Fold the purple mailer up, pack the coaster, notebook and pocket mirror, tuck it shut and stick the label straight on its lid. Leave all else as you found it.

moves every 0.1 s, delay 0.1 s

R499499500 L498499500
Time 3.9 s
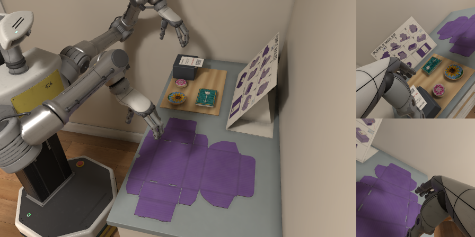C543 R472670429500600500588500452104t509490633i525612635m507613635r489613631e402626368 L492666566499600500412500548104t509510633i525388635m506387635r489387631e425678619

R499497500 L498497500
R498493499e501494501 L499492499e500493500
R498486499e501487500 L499485499e500486500
R498479499e501480500 L498478499e500479500
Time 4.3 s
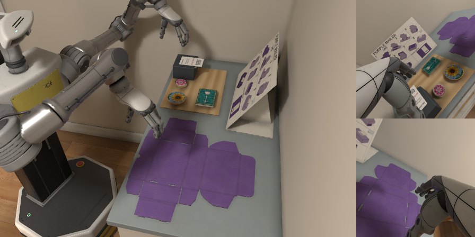C543 R472668429500600500588500452104t509490633i525612635m507613635r489613631e402625368 L492664565499600500412499548104t509510633i525388635m506387635r489387631e425677619

R498474500e501477501 L498474500e501476500
R498471500e501476502 L499471500e502473500
R499472500e501476502 L499472500e502474500
R499475500e501477501 L498474499e501476500
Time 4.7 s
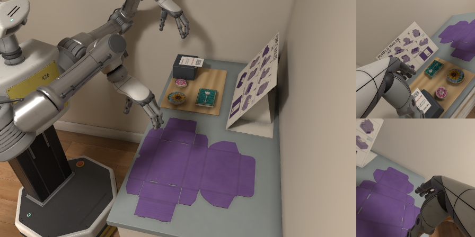C543 R472658429500600500588500452104t509490633i525612635m507613635r489613631e402616368 L492654566499600500413499548104t509510633i525388635m506387635r489387631e425667619

R499477499e501478501 L498476499e500477500
R498477499e501479501 L498477500e500478500
R498477499e501480501 L499477500e500478500
R499479500e502481501 L499479500e500479500
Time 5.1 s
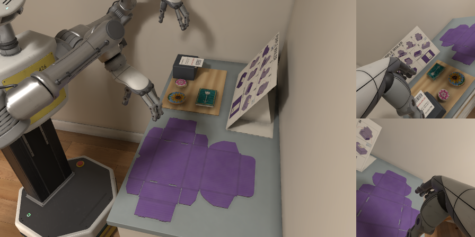C543 R472648429500600500588500452104t509490633i525612635m507613635r489613631e402607368 L492644566499600500412499548104t509510633i525388635m506387635r489387631e425658619

R499479500e502480501 L498478499e500479500
R499478500e501479501 L498478499e500478500
R498478500e501479501 L498478500e500479500
R498479499e501480500 L498478500e500479500
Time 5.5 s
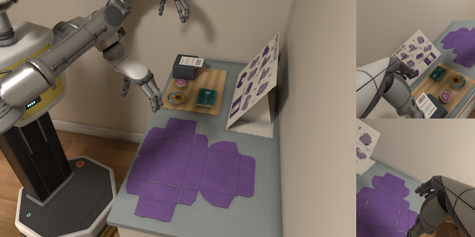C543 R472640429500600500588500452104t509490633i525612635m507613635r489613631e402598368 L492636565499600500412499548104t509510633i525388635m506387635r489387631e425649619

R498480499e502480500 L499479500e500479500
R498484499e502482500 L499483499e498482500
R498490500e502489500 L498490499e498489500
hold
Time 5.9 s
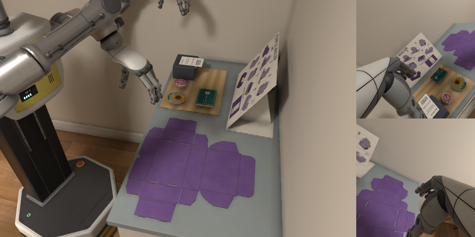C543 R472633429500600500588500452104t509490633i525612635m507613635r489613631e402590368 L492629565499600500412499548104t509510633i525388635m506387635r489387631e425641619

R499499500
L499499500
hold
hold
B497497505
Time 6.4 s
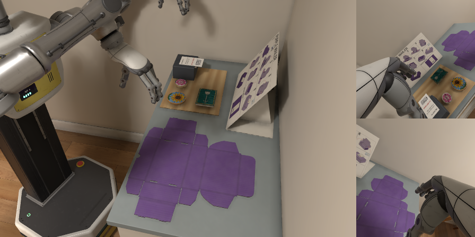C543 R472633429500600500588500452104t509490633i525612635m507613635r489613631e403589368 L492629566499600500412499548104t509510633i525388635m506387635r489387631e424640619

B489489518
B479478536
B470467552
B464460562
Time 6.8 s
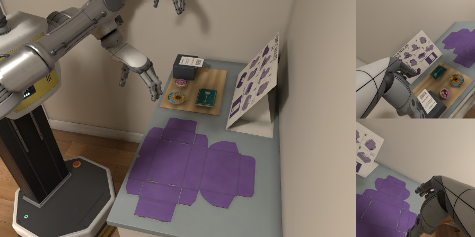C543 R470633434499600500590501456104t509490633i525612635m507613635r489613631e402588369 L484629571499600500410499544104t509510633i525388635m506387635r489387631e412640621

B463458565
B466461561
B472469550
B481480533
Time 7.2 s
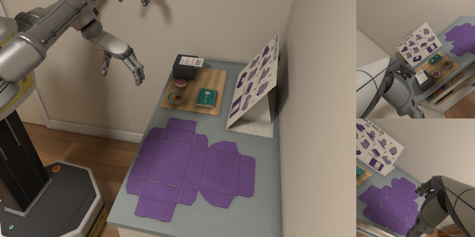C543 R455632448500600500596500473104t509490633i525612635m507613635r489613631e402588373 L444628586500600500404500528104t509510633i525388635m506387635r489387631e368640623

hold
hold
hold
hold
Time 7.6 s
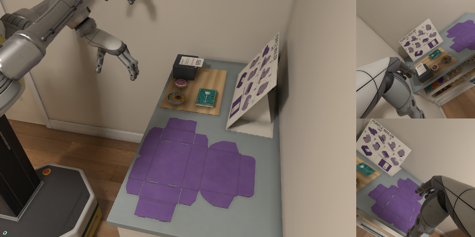C543 R451632453500600500598500478104t509490633i525612635m507613635r489613631e402589375 L433628590500600500402500522104t509510633i525388635m506387635r489387631e353640622

hold
hold
hold
hold
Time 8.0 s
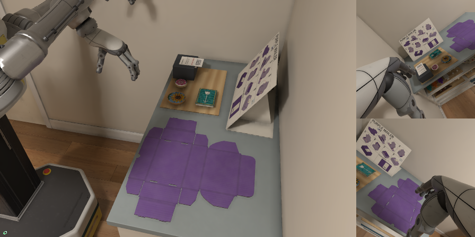C543 R451632453500600500598500478104t509490633i525612635m507613635r489613631e402588375 L433628590500600500402500522104t509510633i525388635m506387635r489387631e353640622

hold
Lt501494502i500496498m500498500
Lt505469505i501488495m500487498r499495499
Lt511431499i502472484m499471493r497481493
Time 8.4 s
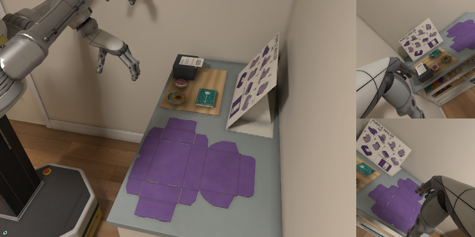C543 R452633453500600500598500478104t509490633i525612635m507613635r489613631e402589375 L433629590499600500402499522104t509509633i525387635m506387635r489387631e353640622

Lt518406476i503467477m499460483r495474488
Lt517418463i503471475m498467482r494467479
Li502483484m499481487r496480485
Li501492491m499490490r498491492
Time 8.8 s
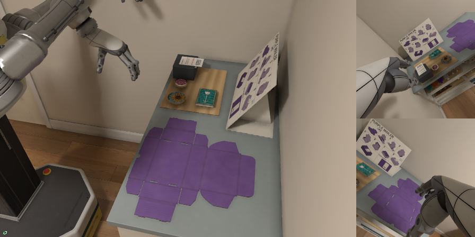C543 R451632453500600500598500478104t509490633i525612635m507613635r489613631e402588375 L433629590499600500402499522049t526414618i528354614m505345620r484358618e353640622

Lt501495495i501500500m500499498
Lt500501500i502506506m500535520r501517512
Lt498509502i502520515m501595514r504568519
Lt498514501i502526518m501612466r507605484
